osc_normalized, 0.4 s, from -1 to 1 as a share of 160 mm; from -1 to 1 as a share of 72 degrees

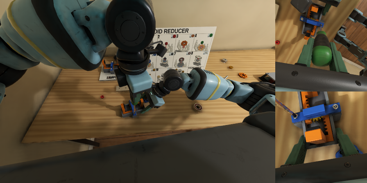R 404 -64 22, -8 61 -79, 99 13 0, 56. L 365 -28 203, -1 1 -100, -98 -22 0, 29. Base. Camera 196 -12 466, 56 -9 -82, -16 -99 0

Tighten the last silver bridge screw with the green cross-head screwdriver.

[0.000, 0.000, 0.000, 0.000, 0.000, 0.000, 0.17, 0.000, 0.002, 0.060, -0.004, 0.000, 0.062, 1.00, 0.000, 0.000, 0.000]
